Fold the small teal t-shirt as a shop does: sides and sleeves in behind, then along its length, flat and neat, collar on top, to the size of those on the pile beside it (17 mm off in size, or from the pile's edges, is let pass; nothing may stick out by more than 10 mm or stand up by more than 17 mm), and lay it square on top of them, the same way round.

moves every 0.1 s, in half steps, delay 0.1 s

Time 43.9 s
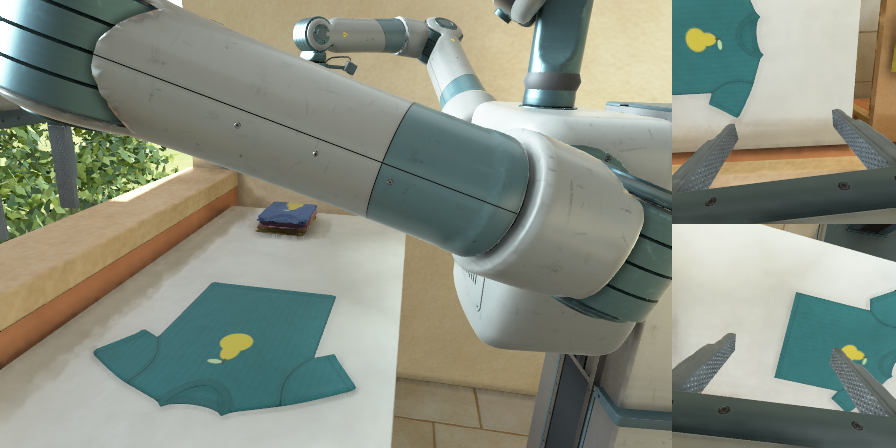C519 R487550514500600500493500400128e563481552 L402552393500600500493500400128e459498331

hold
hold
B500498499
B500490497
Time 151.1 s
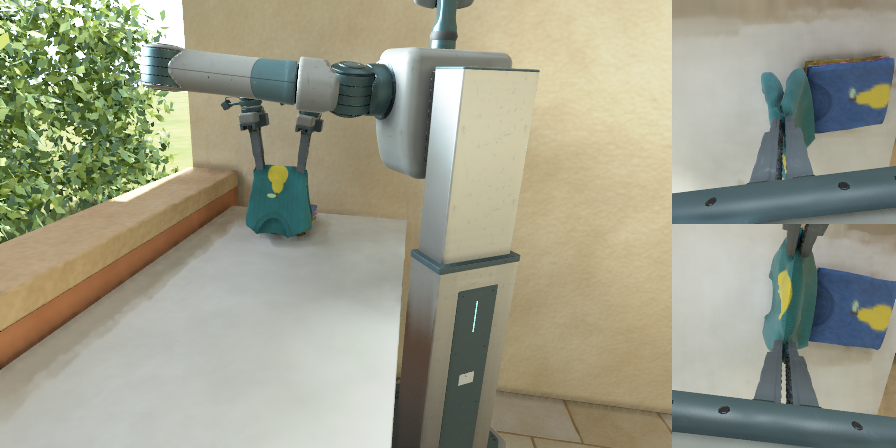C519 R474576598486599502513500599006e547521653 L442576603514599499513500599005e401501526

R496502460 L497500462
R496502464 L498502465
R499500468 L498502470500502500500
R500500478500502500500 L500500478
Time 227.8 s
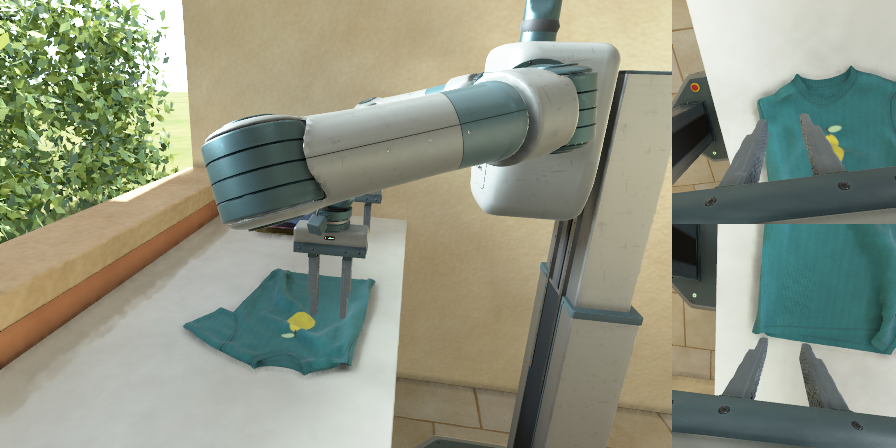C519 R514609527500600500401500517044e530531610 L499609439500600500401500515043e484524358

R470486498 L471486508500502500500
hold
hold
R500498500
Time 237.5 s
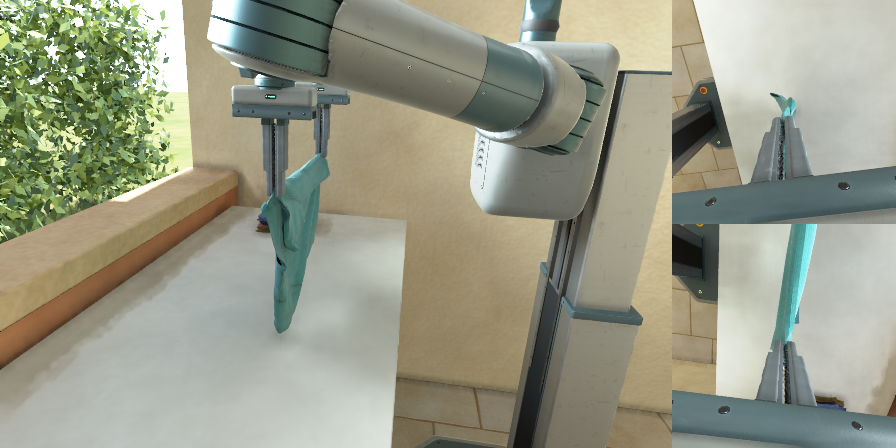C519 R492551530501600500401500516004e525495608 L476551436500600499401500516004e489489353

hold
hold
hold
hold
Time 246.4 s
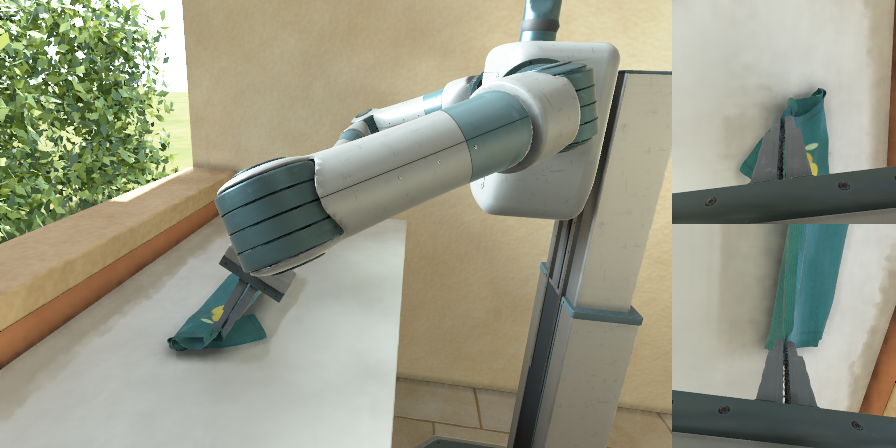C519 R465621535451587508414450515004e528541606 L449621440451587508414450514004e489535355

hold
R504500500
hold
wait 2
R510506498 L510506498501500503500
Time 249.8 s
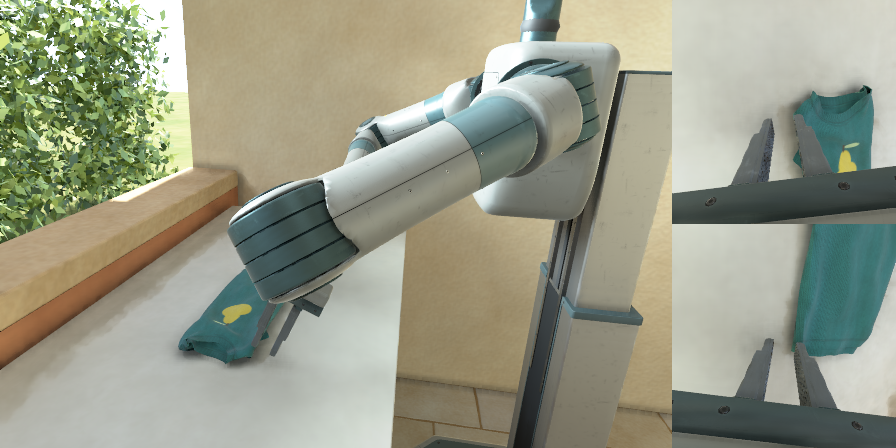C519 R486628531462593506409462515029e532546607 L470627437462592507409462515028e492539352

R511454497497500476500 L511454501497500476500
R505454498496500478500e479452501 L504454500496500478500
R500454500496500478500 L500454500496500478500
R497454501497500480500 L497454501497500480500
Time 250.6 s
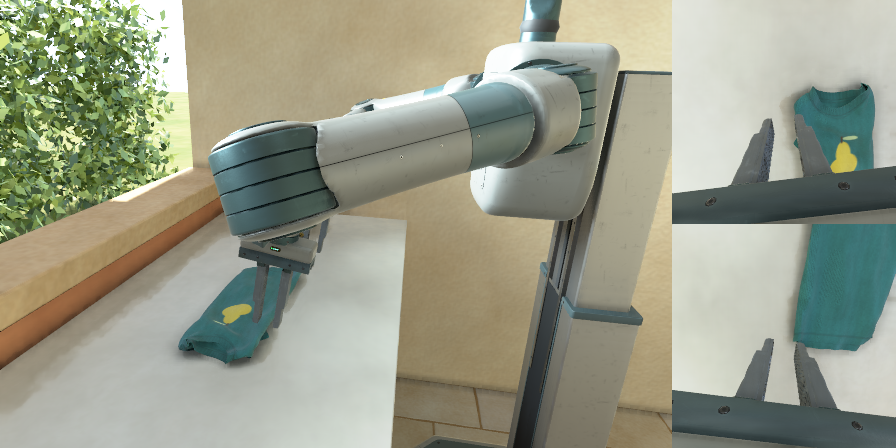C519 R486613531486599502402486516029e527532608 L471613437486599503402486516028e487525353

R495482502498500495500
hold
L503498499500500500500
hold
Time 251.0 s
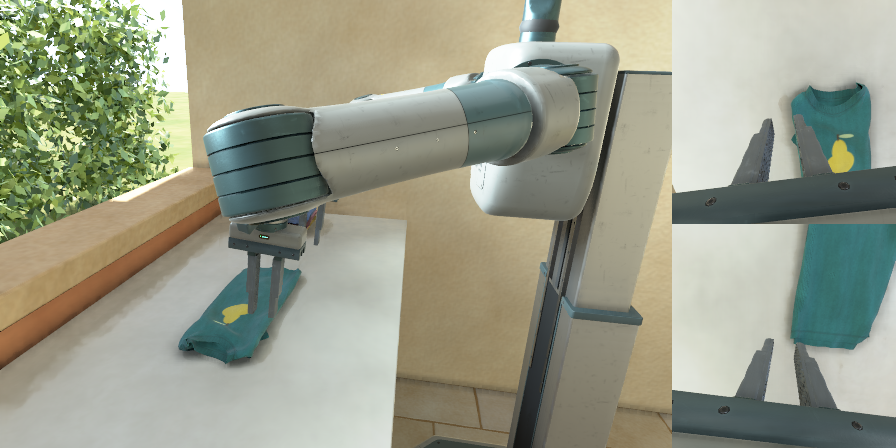C519 R485609531491600501402491516029e526529608 L469609437491600502402491516028e486522354

hold
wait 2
R502502501 L503500499
hold
hold
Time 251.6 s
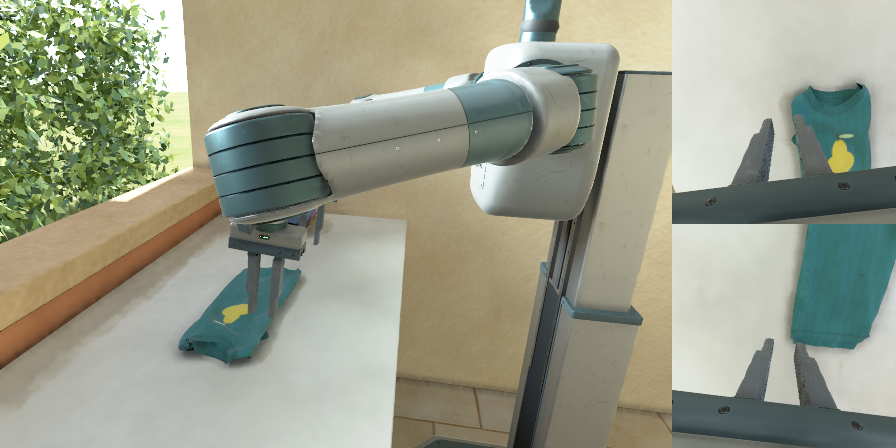C519 R485609532491600501402491516029e526529608 L469609437491600502402491516028e486522354

hold
R498498499500500500540 L500498500500500500493
R485498499501500498540 L487500500
R470500498501500498540 L470502500499500497493
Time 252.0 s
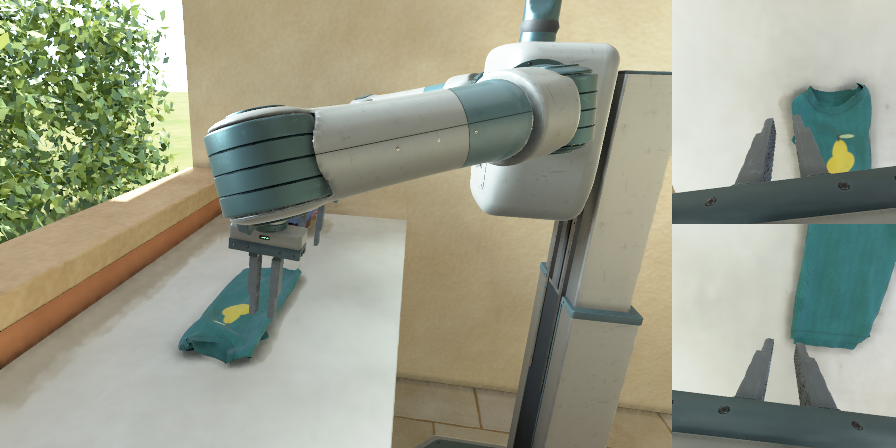C519 R485610532491600501402491516034e526530608 L469610437491600502402491516021e486522354

R454504497501500498519 L454506501
R446508495499500497500 L444508503499500497500
R440514494499500497500 L440514503499500497500
R438518493499500497500 L437518503499500497500
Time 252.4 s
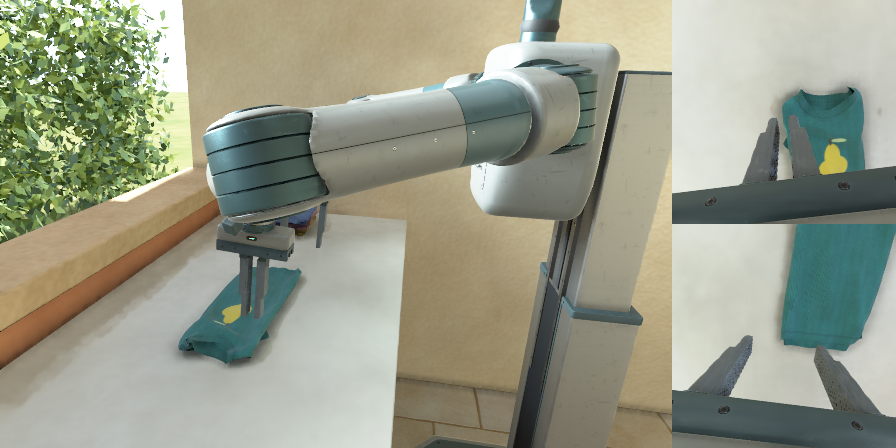C519 R479611531493600501402493516084e523530605 L463611437493600501402493517014e485522356

R439524491499500497500 L437526503499500497500e483510532
R441530492500500496500 L439530504499500497500e482510534
R442536490 L442536504499500497500
R447540488499500497500 L446542504500500496500
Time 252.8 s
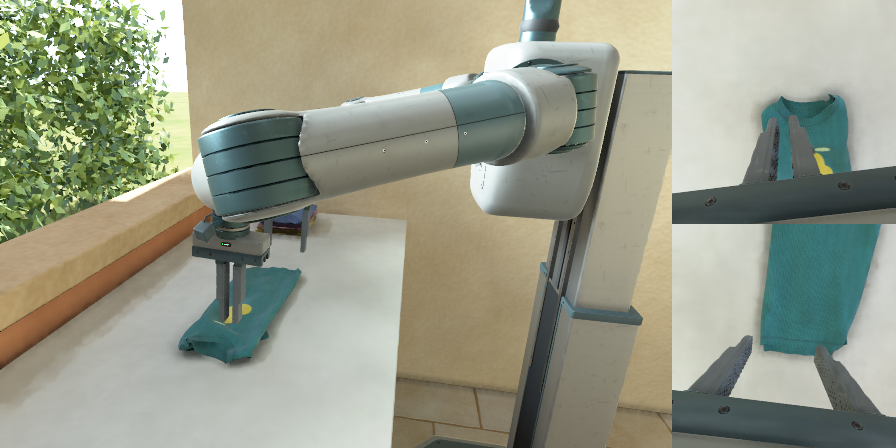C519 R468614530495600501401495516084e518531600 L452615438495600501402495517014e483524360

R455548488499500497500 L453550503500500496500
R463554490 L465556502
R477556492501500498500 L479560501499500497500
R488554496501500498500 L491556500
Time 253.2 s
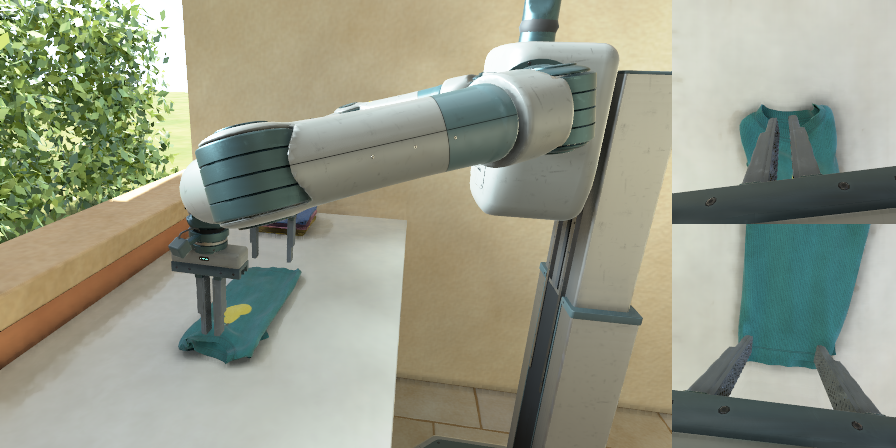C519 R460622528498600500401498516084e514536593 L444623438498600501401498517014e481528365

R498550499 L498552499499500497500
R503544499499500497500 L502544501
R502530501 L502530501
hold
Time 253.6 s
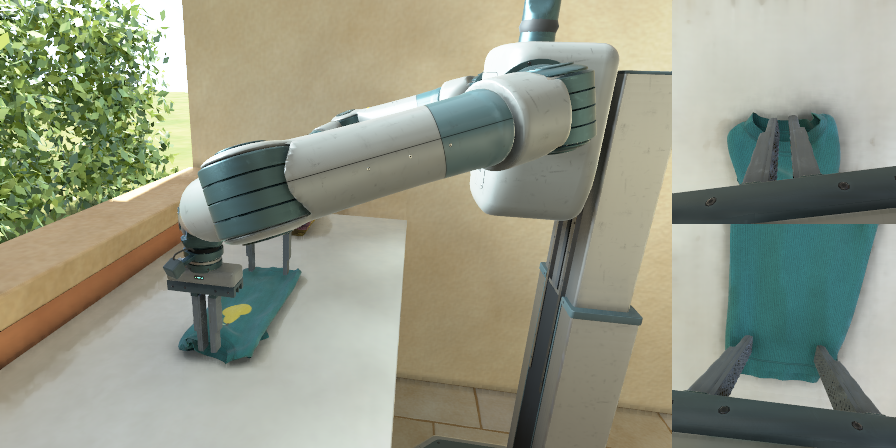C519 R459631528500600501401500516084e513540590 L443632438500600500401500517014e481533368

hold
hold
hold
hold
hold
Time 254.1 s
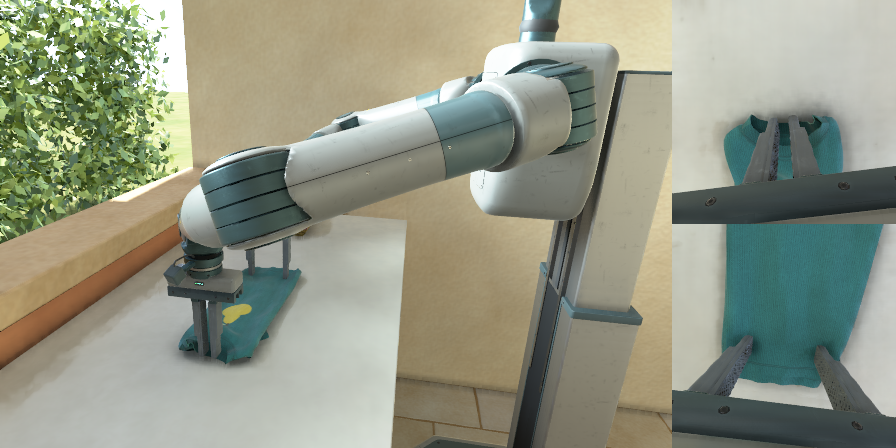C519 R458633528500600500401500516084e513542589 L443634438500600500401500517014e481534369

hold
R504496500 L502496501
hold
hold
R502498501
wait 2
L502500501
L503502499
L503504499
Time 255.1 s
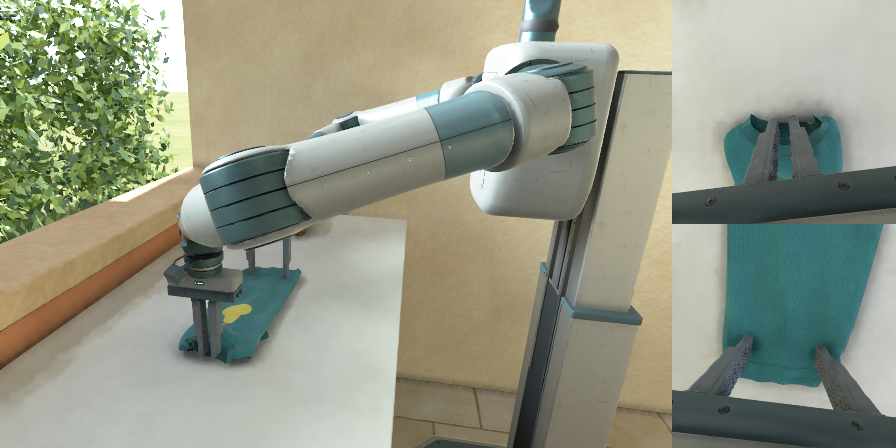C519 R459633528500600500401500516084e513541589 L443633439500600500401500517014e481534369

L503504499
L502506501
L502506501
L502508501
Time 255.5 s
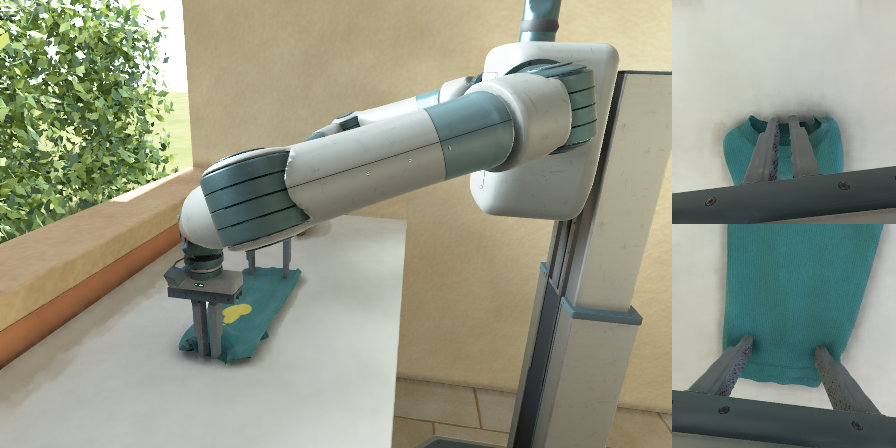C519 R459633528500600500401500516084e513542589 L443634438500600500401500517014e481535369

L502506501
L502508501
hold
L502506501
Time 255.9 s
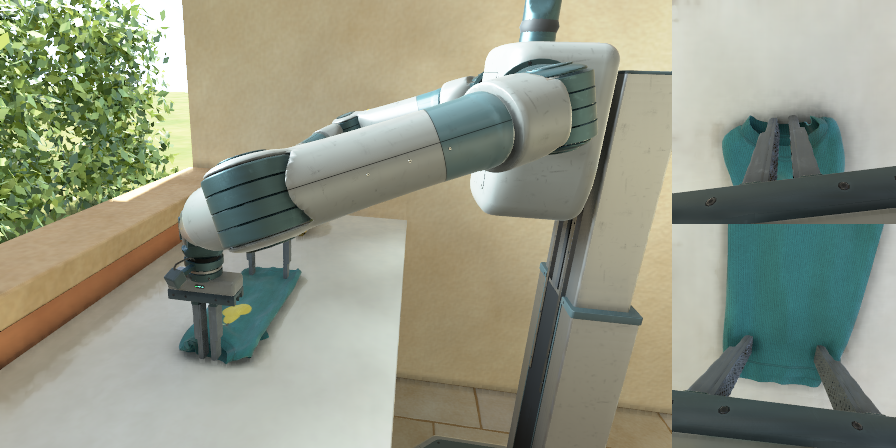C519 R459633528500600500401500516084e513541589 L443635439500600500401500516014e481535369

L503504499
hold
hold
hold
hold
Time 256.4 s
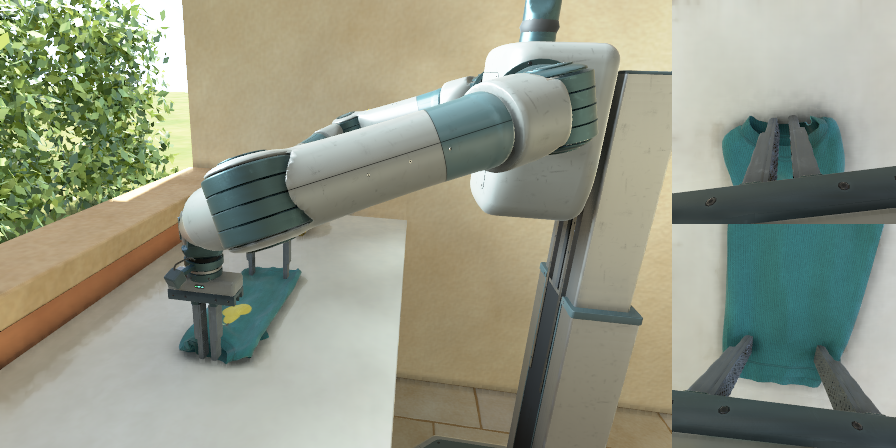C519 R459633528500600500401500516084e513542589 L443635439500600500401500517014e481535369

R500500500
R500502500
R501504498
R503504499
R503504499
R502504501
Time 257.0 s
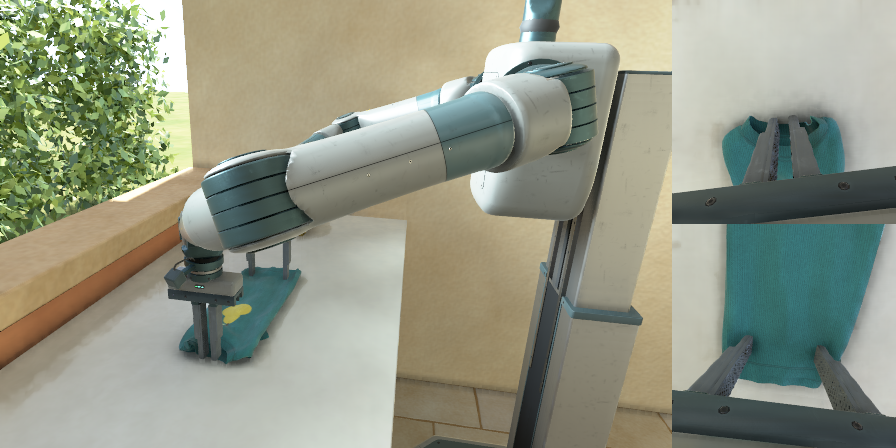C519 R459633528500600500401500516084e513542589 L443635439500600500401500517014e481535369

R502504501
R501504503
R503504504
R503502508
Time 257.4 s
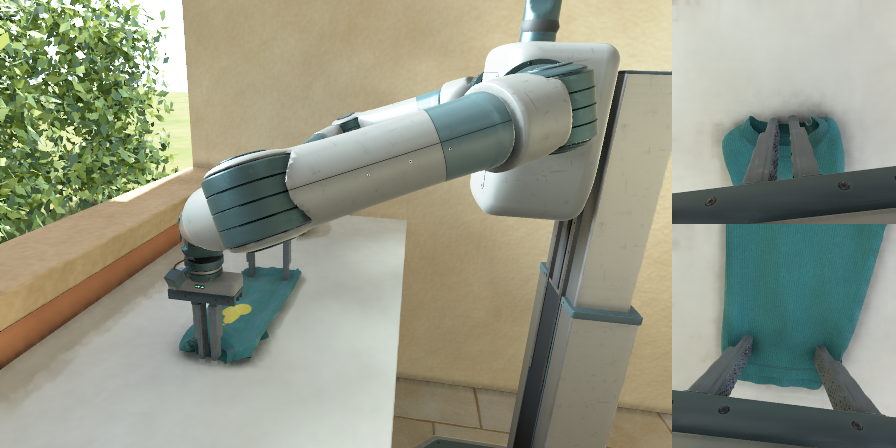C519 R459634528500600500401500516084e513542589 L443635439500600500401500517014e481535369

R503502511
R504502513
R504502513
R503502515
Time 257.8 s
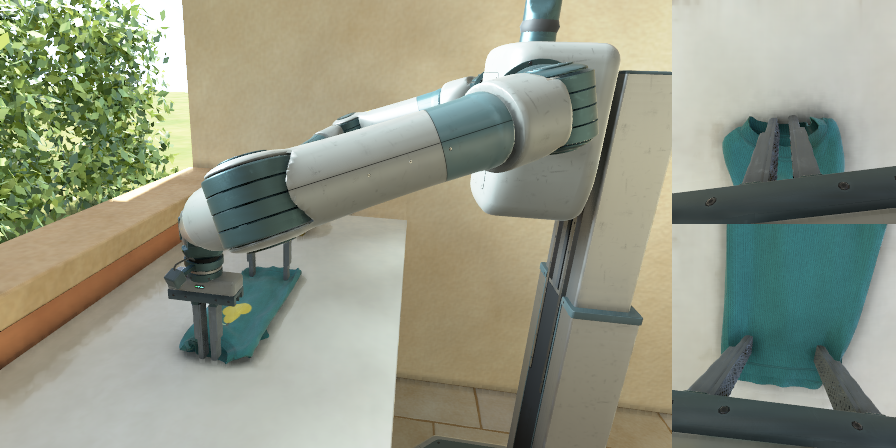C519 R459634529500600500401500516084e514542590 L443635439500600500401500517014e481535369

R503502515
R504502513
R504502513
hold
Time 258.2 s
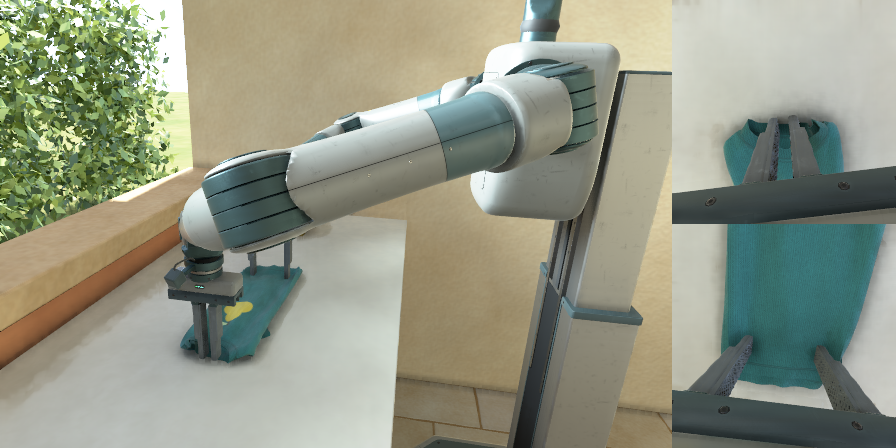C519 R459634531500600500401500516084e515542591 L443635439500600500401500517014e481535369

hold
hold
R503502504
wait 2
R503494504 L502494501
R503484504 L502482501
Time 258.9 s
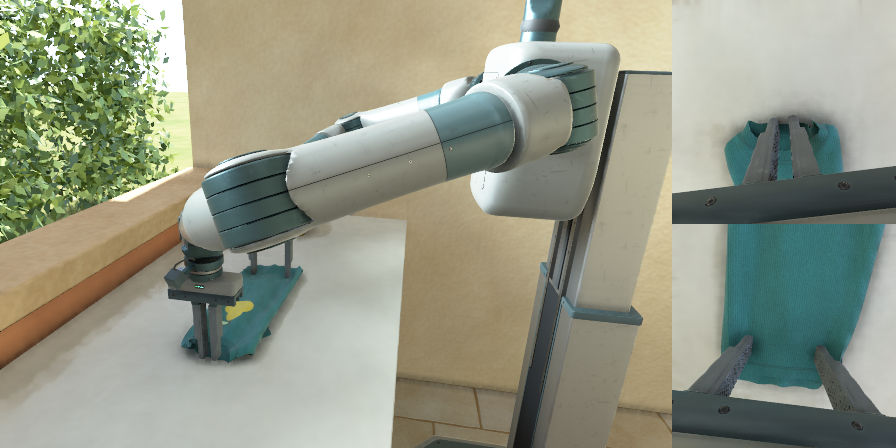C519 R459634532500600500401500516084e515542592 L443635439500600500401500517014e481535369

R504472502 L502470501
R504464502502498501500 L502460501500502500500
R504458500502488501500 L502454501501514498500
R503458499504474502500 L501452503501526498500
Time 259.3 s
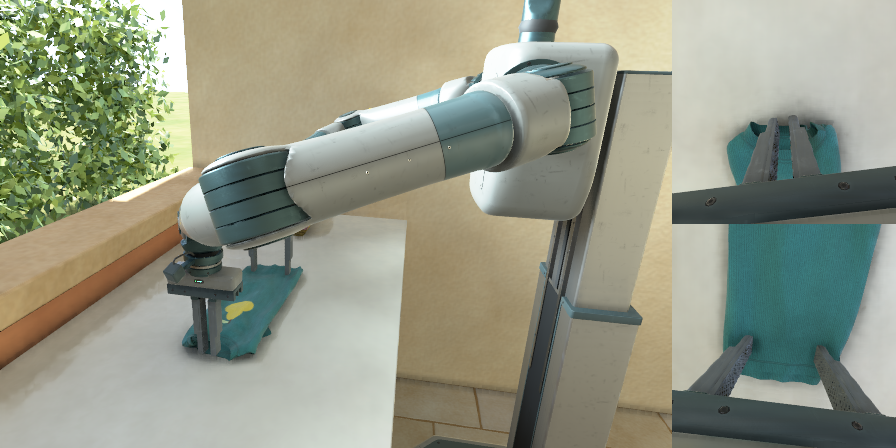C519 R459631532500600500401500516084e515540593 L443632439500600500401500517014e481534369

R501456498504464502500 L497450505502538496500
R503456499504460502500 L496452507502542496500
R506454497504460502500 L494450511503544495500
R510452494503460504500 L492448516503544495500
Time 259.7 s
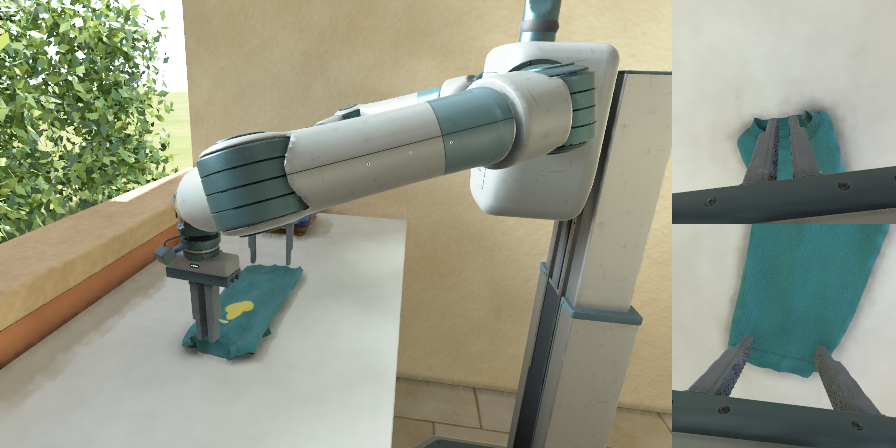C519 R459624532499600502400499500084e515536594 L442624439502600501406501534014e480530368

R514450490504458505500 L491446522503544495500e486472522
R518448487505458503500 L488446528504544497500e483470529
R522446484505458503500 L484442535504544497500
R526446480504460502500 L482444538504544497500
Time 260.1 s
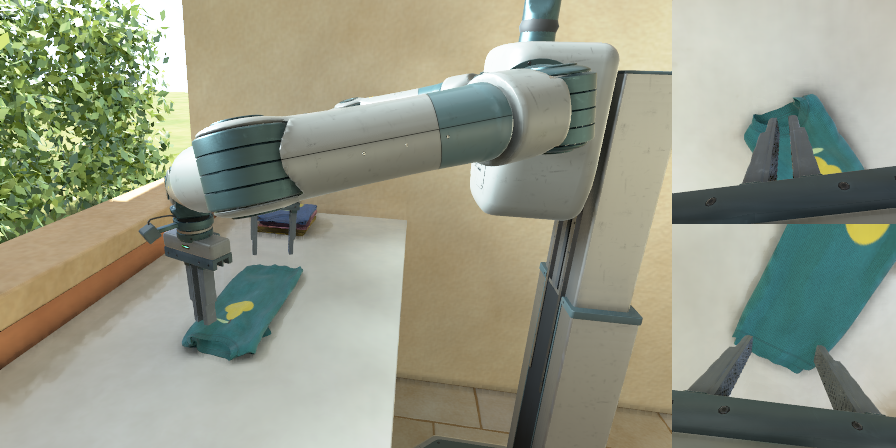C519 R461617531496600504403497477084e514531595 L440616442505600502417503556014e478525370

R528446476504460502500 L482444543503544495500
R529446475504460502500 L483446545502544496500
R528446472504460502500 L484446548502544496500
R525448470504458502500 L487446547504544497500
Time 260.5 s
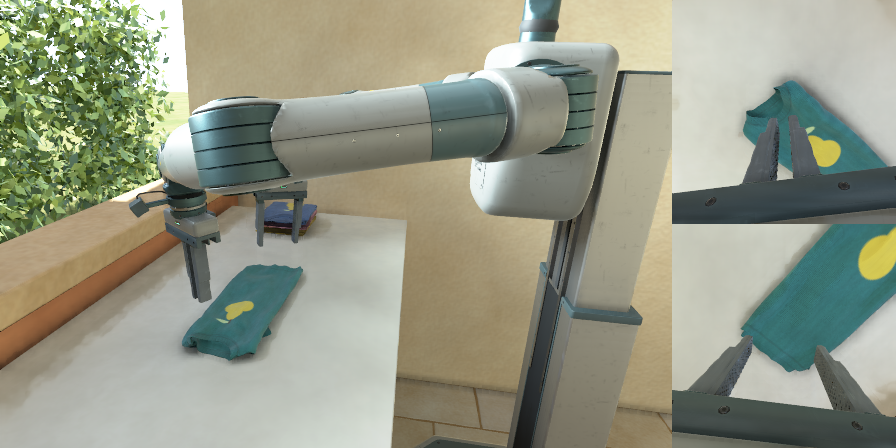C519 R465608527493600505411496455084e514526596 L437607449507600502434503575014e476521376

R520450470504458502500 L493450548505544496500
R517452468505458503500 L496450547505544496500
R513452466505460503500 L499452549504542497500
R510452464505460503500 L500454552502544496500
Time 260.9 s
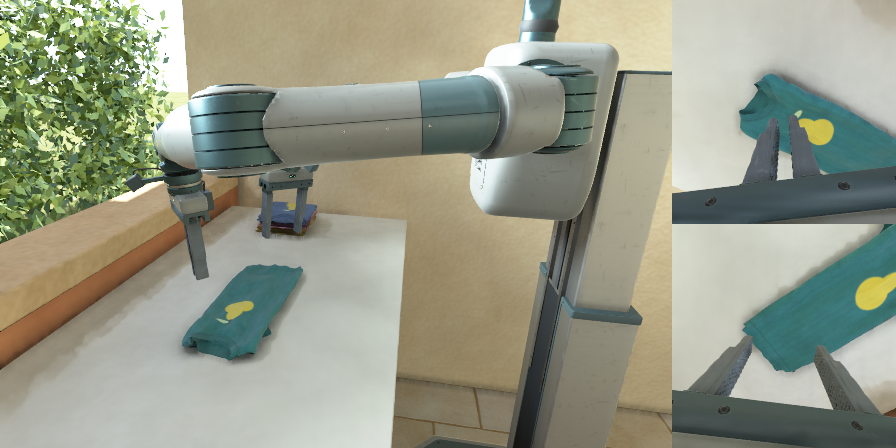C519 R468600523491599505424496435084e512521595 L435599457510599502454503589014e473518384

R507452461504460502500e480466474 L503456556502544496500e486476561
R506454458503460504500e480464474 L504456556502544496500
R503456454503458504500e479468471 L504458556504544497500
R504458453503458504500 L506460557504544497500
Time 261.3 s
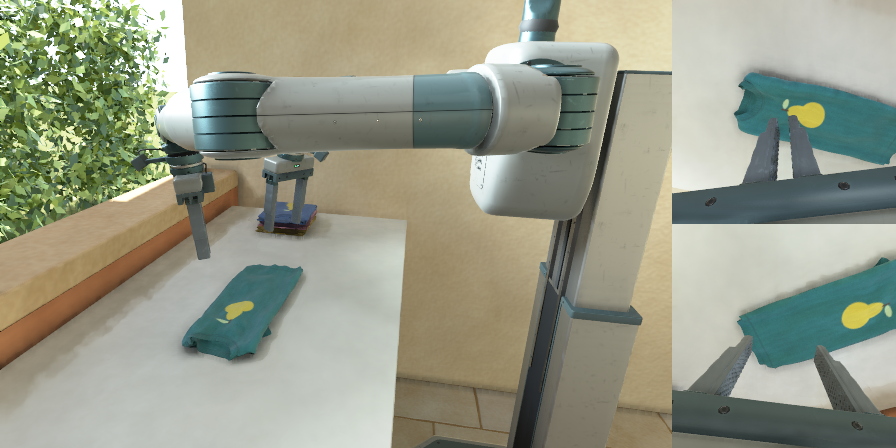C519 R469593517488599505440497420084e509515591 L435592466513599500478502597014e471514393

R501460451504458502500 L506464557505544496500
R499464450504460502500 L508466558503544495500
R499468450505460503500 L507470556502542496500
R498474452505462503500 L508474554504540497500
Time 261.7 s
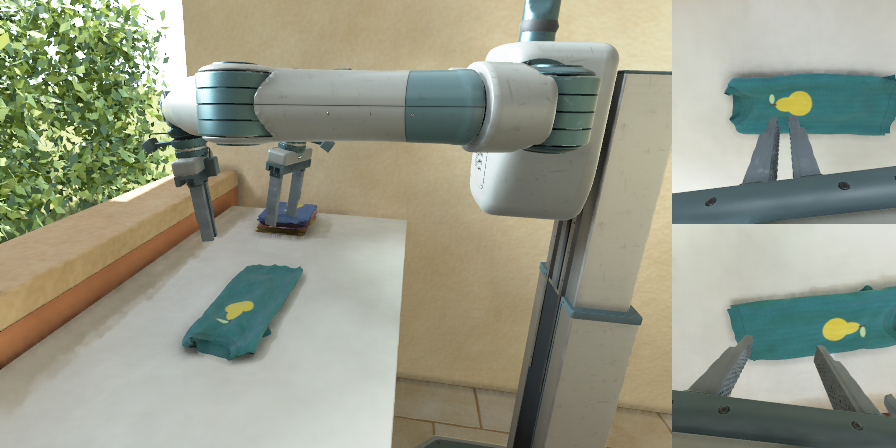C519 R469586509485599504461498408084e506510586 L436586475515599499502501600014e470511403

R497476453503472504500 L509478552503530499500
R495480457 L513482549
R493484458500494500500 L514484548
R492486460 L514486546
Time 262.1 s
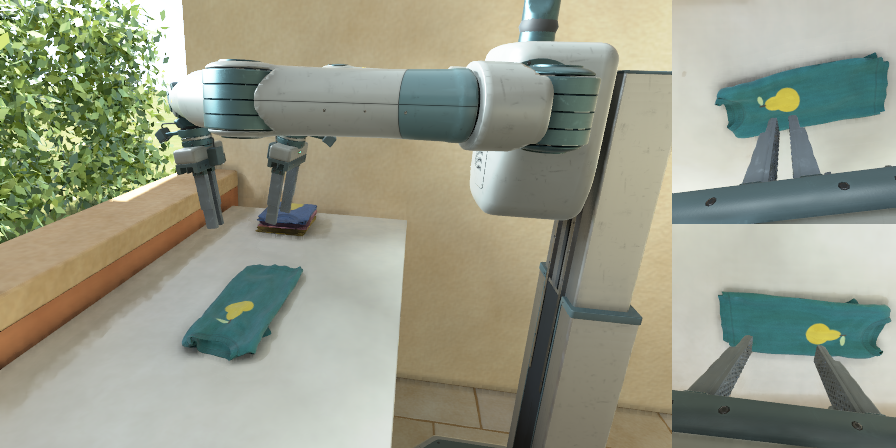C519 R468582501483598503478499403084e502508581 L437583484516599497521499598014e469510412

R491488461 L516488542
R489490465 L516490538
R490492468e490502481 L517492536e502494535
R491492470e488496471 L516492531
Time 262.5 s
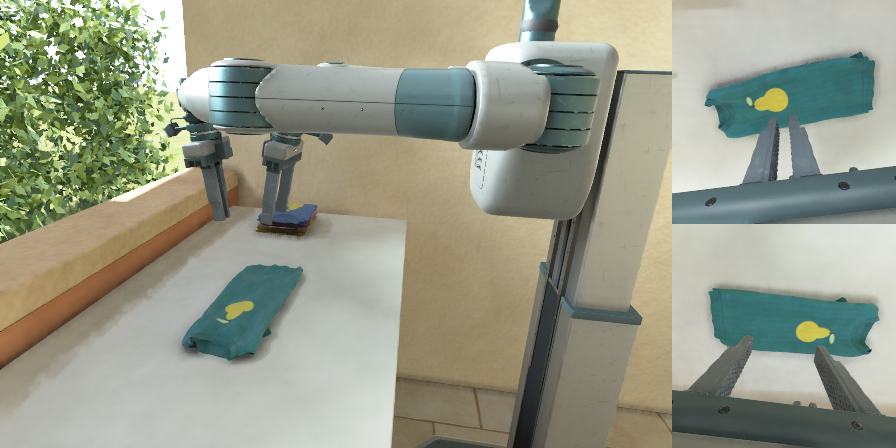C519 R466581495484599503478500402084e499507575 L439581491516599497522499598014e469510418

R495494479 L511494522
hold
hold
R501498498
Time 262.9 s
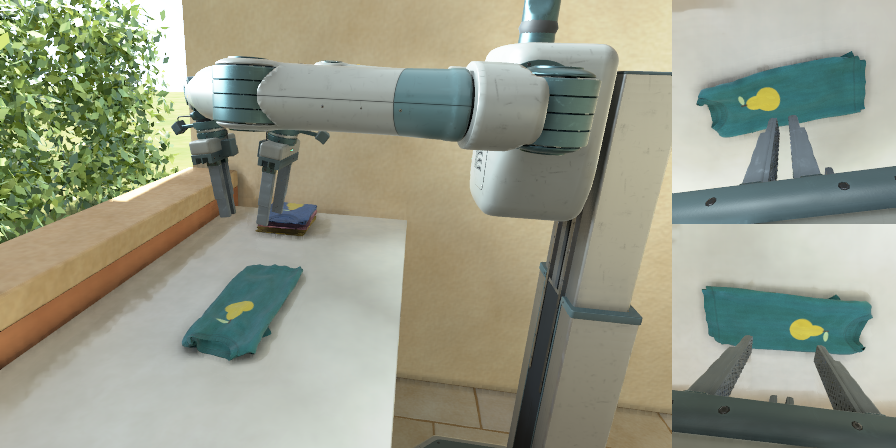C519 R465580492484599503478499402084e498506571 L441580495516599497521499598014e470509421

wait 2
R501498498
L502498496 B500500499
R502498496 L503498495 B500501498
R502498496500498500500 L501498494500498500500 B500501497
R501498494 L502498492 B500502496
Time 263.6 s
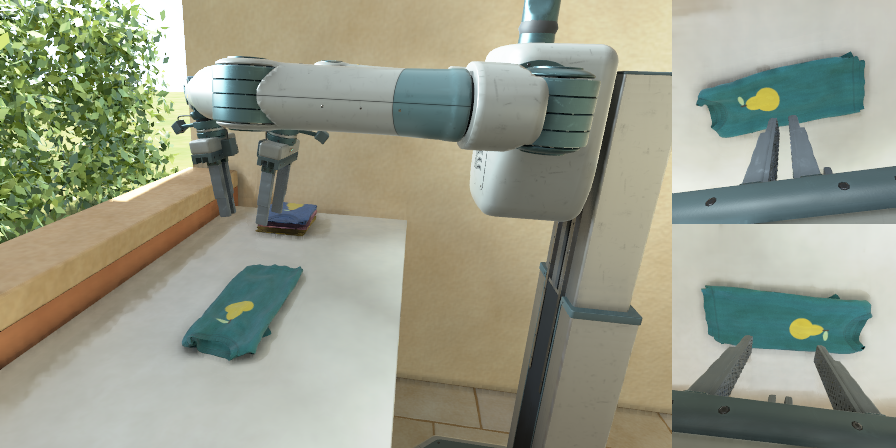C519 R465580492484599503478499402084e498506571 L441580495516599497522499598014e470509421

R500498491 L501498489500496500500 B500502495
R500498491500496500500 L502498488 B500503494
R501498489 L500498487500496500500 B500503493
R501498489499496502500 L501498485 B500503492
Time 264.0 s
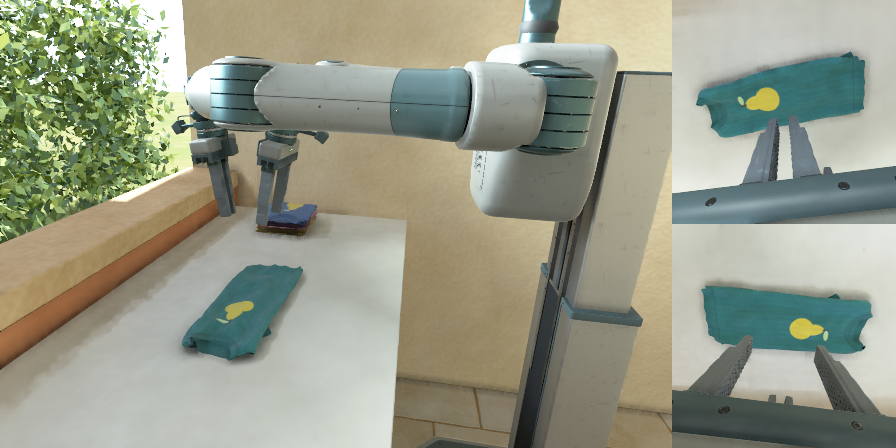C519 R465580492484599503478499402084e499506571 L441580495516599497521499598014e469509421

R500498487499496502500 L501498485500496500500 B500503491
R501498485500494500500 L500498482500496500500 B500504490
R501498485500494500500 L499498479500494500500 B500505489
R500498482500494500500 L499498477500494500500e498500486 B500505489
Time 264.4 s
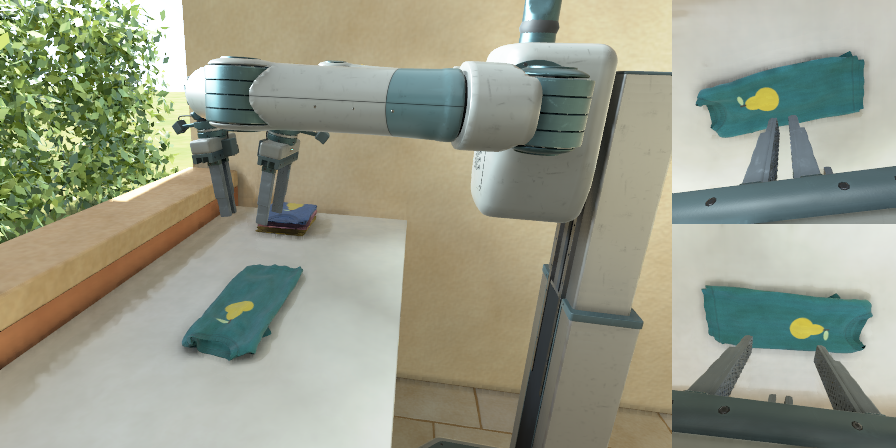C519 R465580492483599503478499402084e501506571 L441580496516599497522499598014e467509420

R499498479500494500500 L500498475500494500500e499498479 B501505488
R499498479500494500500 L500498475500492500500e499496479 B501505486
R499500479500492500500 L499500472500492500500 B500506485
R499500479500492500500 L499500472500492500500 B500506485
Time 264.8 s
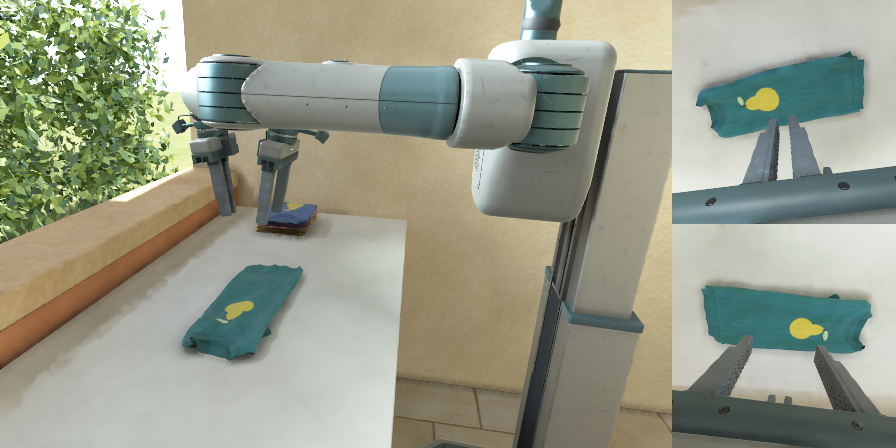C519 R465580492483599503478499402084e503506570 L441580496516599497522499598014e464509419

R500498475500492500500 L499496468500492500500 B500507484
R500496475500492500500 L499496468500492500500 B500507483
R498498474500492500500 L498498465500492500500 B500507482
R498498474499490502500 L498498465500490500500 B501507482
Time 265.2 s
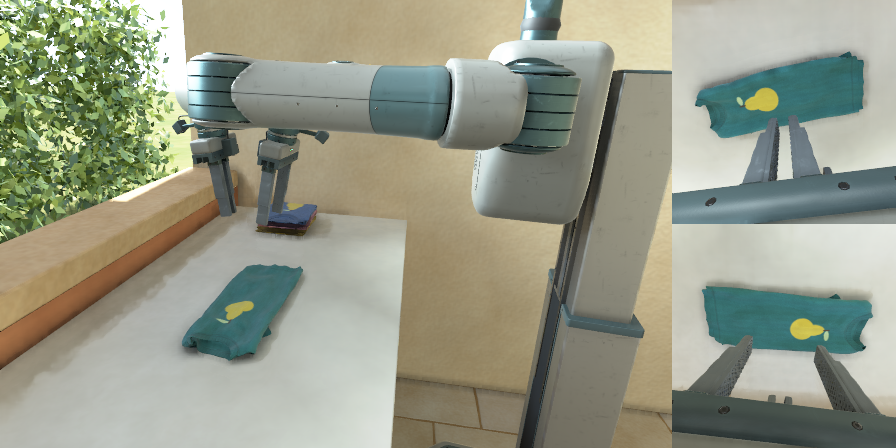C519 R465580492484599503478499403084e506506569 L441580496516599497522499598014e461509418

R498498474499490502500 L498498465500490500500 B501508481
R499500472500490500500 L496498464500490500500 B500509480
R500498470500490500500 L498498461500490500500 B500509479
R501498469500490500500 L499498459500490500500 B500508479
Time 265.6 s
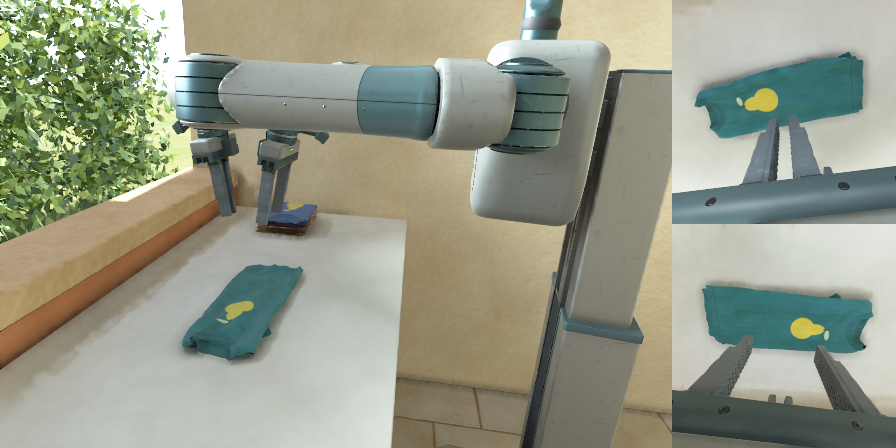C519 R465580492483599503478499403084e509506568 L441580496516599497522499598014e457509417

R499498468500488500500 L499498459500488500500 B501508478
R498498470500488500500 L498498461500488500500 B501509478
R496498469500488500500 L496498460500488500500e498496461 B501510477
R498498465499488502500 L495498457500488500500 B500510477
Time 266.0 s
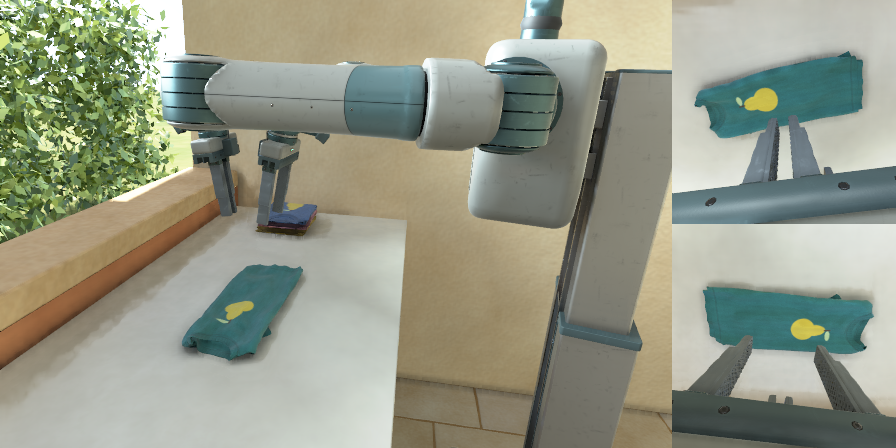C519 R465580493484599503477499403084e513506567 L441580496516599497522499598014e453509416

R499498463499488502500 L497498453500488500500 B500510476
R501498464499488502500 L497498453498488499500 B500510476
R498498465500488500500 L499498454498488499500 B501510475
R498498465500488500500 L496498455498488499500 B501510475
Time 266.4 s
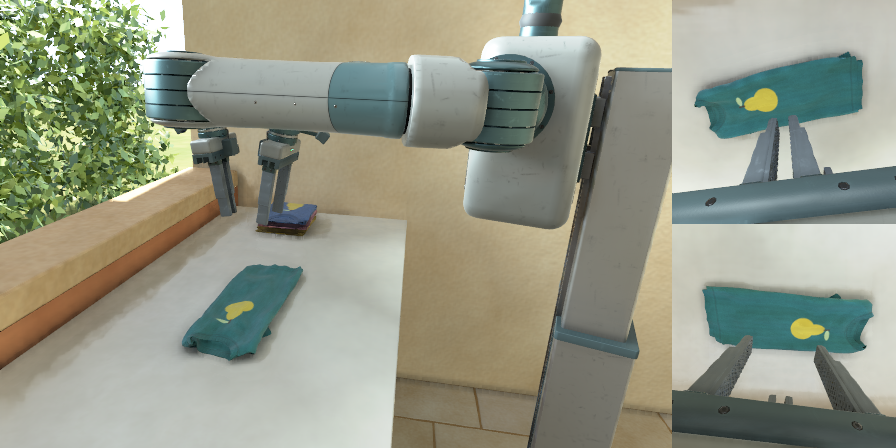C519 R465580492483599503477499403084e517506565 L441580496516599498522499597014e447508414

R495500466500488500500 L497498453500488500500 B501510475
R498498465500486500500 L495498453500486500500 B500510474
R500498462500486500500 L498498452500486500500 B500511474
R500498462500486500500 L498498452500486500500 B500511474
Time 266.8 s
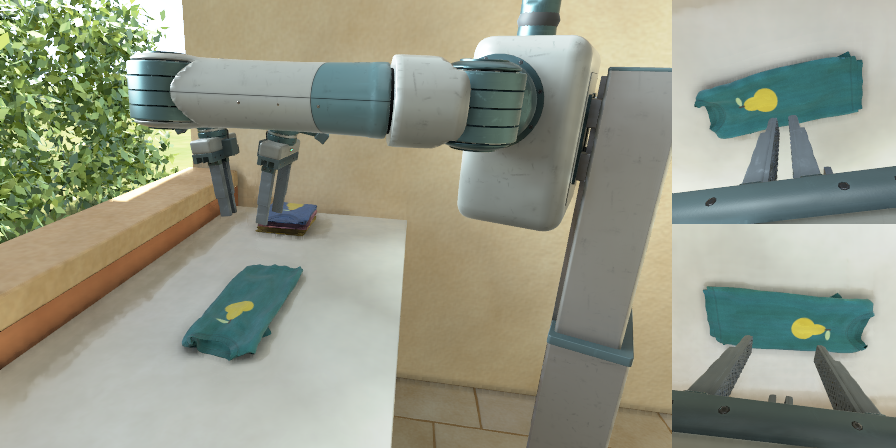C519 R465580493484599503477499403084e520506563 L441580497516599497523499597014e442509414

R498498461500486500500 L496498451500488500500e498498456 B501511474
R497498462500486500500 L495498453500488500500e498496452 B501510474
R498498465499488502500 L495498453500488500500 B501511474
R498498465499488502500 L496498451498486499500 B501511474
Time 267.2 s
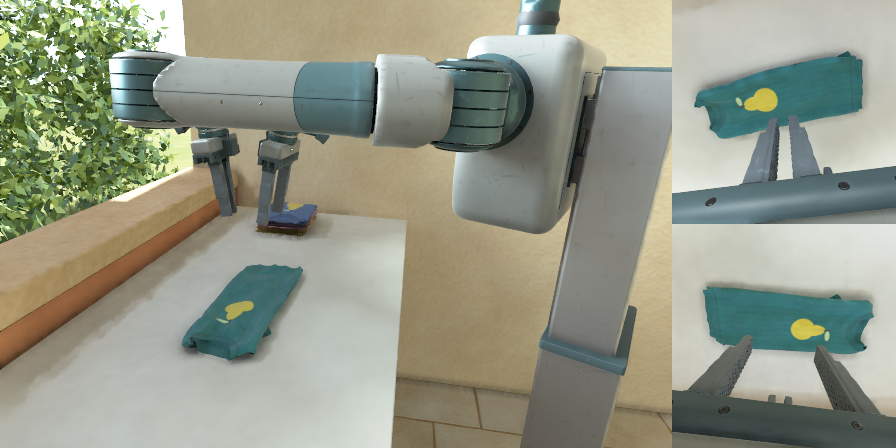C519 R465580492484599503477499403084e524507560 L441580497516599497523499597014e436508414

R499498463499488502500 L496496451500486500500 B501511473
R497498462500486500500 L497496449500486500500 B500510473
R499498463500486500500 L498498452500486500500 B500510474
R499498463500486500500 L498498452498486499500 B500511474
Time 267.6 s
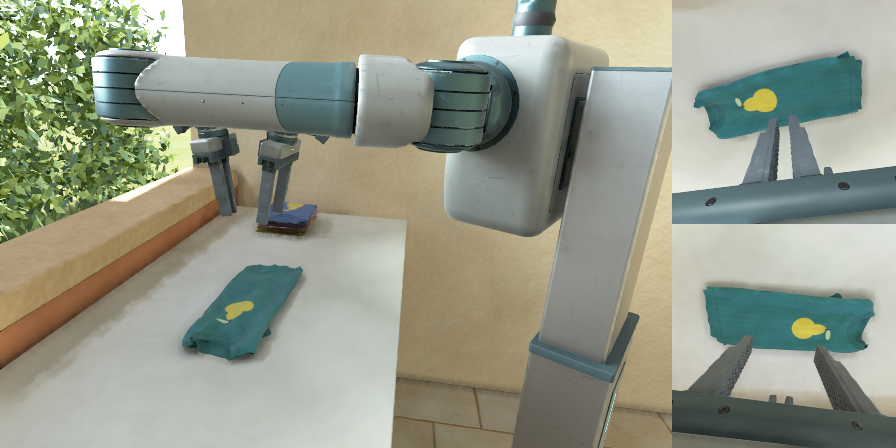C519 R465580493483599503477499403084e528507558 L441580497516599498523499597014e431508414

R499498463500486500500 L495498453498486499500 B501511474
R497498462500486500500 L495498453500488500500 B501511474
R497498462500488500500 L495498453500488500500 B501510475
R499498463500488500500 L497498453500488500500 B500510475
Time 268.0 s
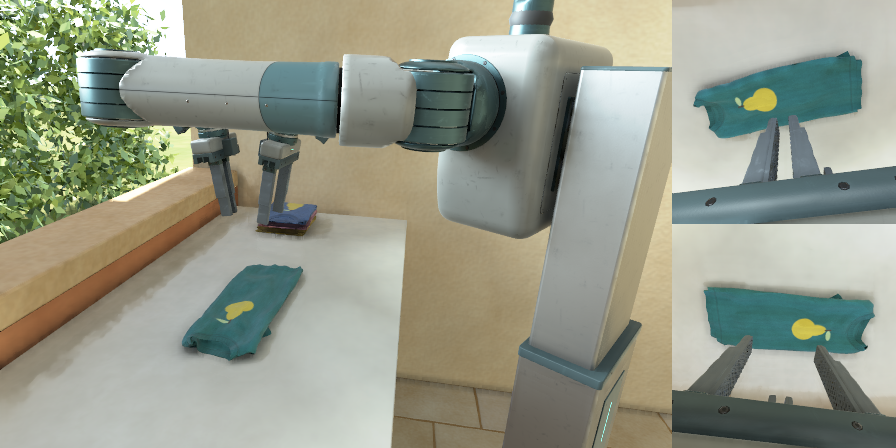C519 R465580493484599503477499403084e531507556 L441580497516599497522499597014e425509414

R500498462499488502500 L500496453500488500500 B500510475
R499498463499488502500 L499496454500488500500 B500510475
R498498465500486500500 L497498453500488500500e499494454 B501510476
R498498465500486500500 L496498455498488499500 B501510477
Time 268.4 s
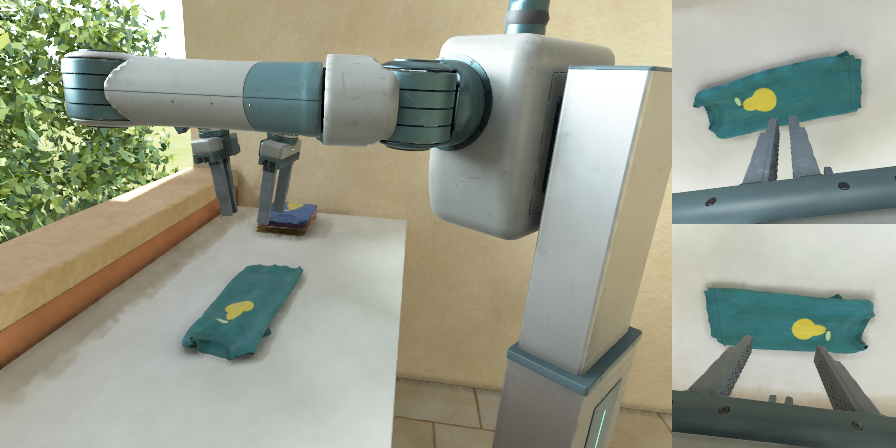C519 R465580493483599503477499403084e534507554 L442580497516599498523499597014e420509415

R497498467500488500500 L495498457498488499500 B501510477
R499498468500488500500 L497498458500488500500 B500509477
R499496468500490500500 L500498457499488502500 B500509477
R501496469500490500500 L499496459499488502500 B500509478
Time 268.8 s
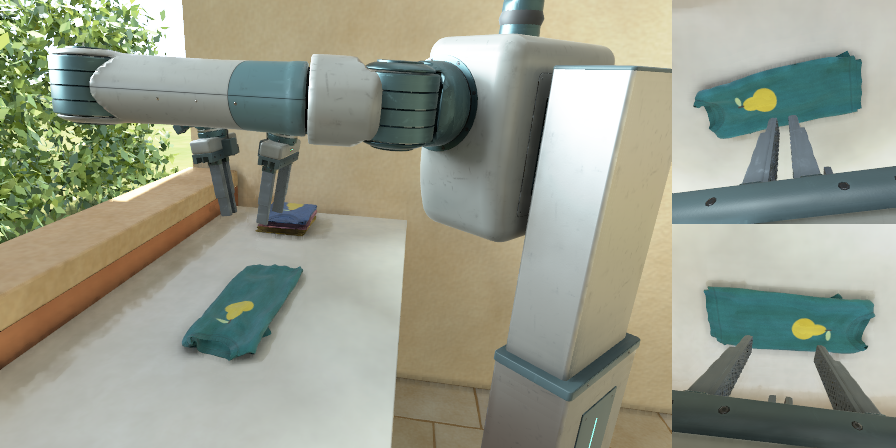C519 R465580493484599503477499403084e536508551 L441580497516599497523499597014e415508416

R501498469499490502500 L499496459500490500500 B501508479
R498500470499490502500 L495498461500490500500 B501508480
R500500470500490500500 L497498462500490500500 B500508481
R499498472500490500500 L498498465500490500500 B500508481
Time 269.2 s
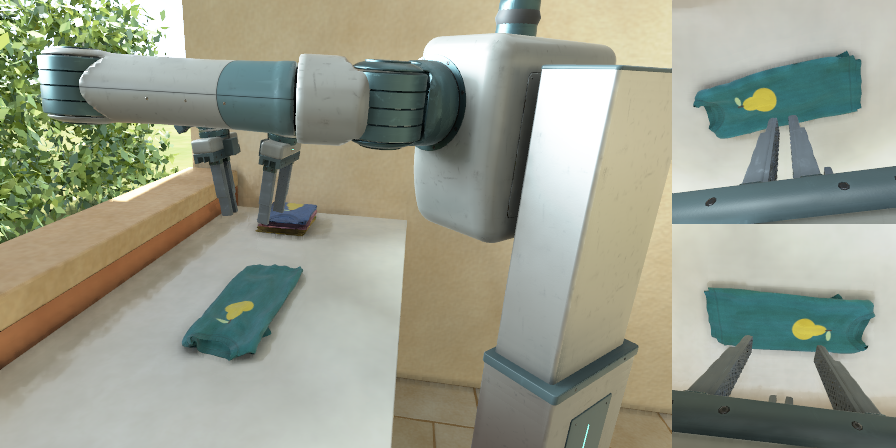C519 R465580493483599503477499403084e539508549 L442580497516599497523499597014e411508417

R499496472500490500500 L499498463500490500500 B500507482
R500496473500490500500 L500498466500490500500 B501507482
R500498475500490500500 L501498469498492499500 B500507483
R499498477500492500500 L500498470498492499500 B500507484
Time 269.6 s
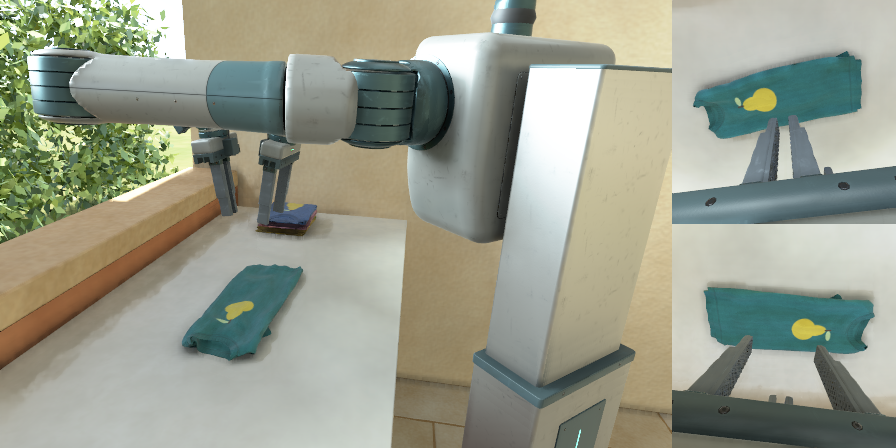C519 R465580493484599503477499403084e540508547 L442580497516599498523499597014e407509417

R499498477500492500500 L498498470500492500500 B500506485
R500498478500492500500 L498498470500492500500 B501506486
R501498480 L500498475500494500500 B500505487
R500498482499494502500 L500498478500494500500 B500505487
